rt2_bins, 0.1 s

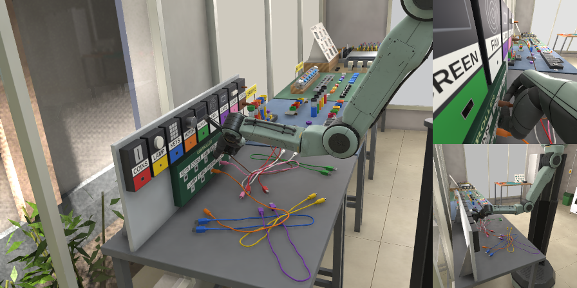R 431 -584 954, 38 -45 -81, -76 -65 0, 1, tips 20 41 128, 25 69 131, 8 53 78, -14 51 70. Base. Camera 831 767 1550, -26 -89 -36, -95 31 -8

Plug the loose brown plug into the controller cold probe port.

0 128 128 128 128 128 128 249 128 126 128 129 129 128 128 128 128 128 128 128 128 128 128
